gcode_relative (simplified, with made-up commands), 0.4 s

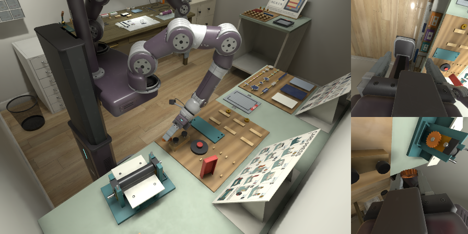R 79 -313 949, -70 15 -70, -68 -42 60, 41. L 412 -42 1148, 0 0 -100, 0 -100 0, 94. Base. Camera -368 -769 1679, 53 49 -69, 71 -70 5

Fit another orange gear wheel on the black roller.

T1 G91 G1 X-17.0 Y-16.6 Z8.2 A-12.7 B1.4 C-16.2 S31.8
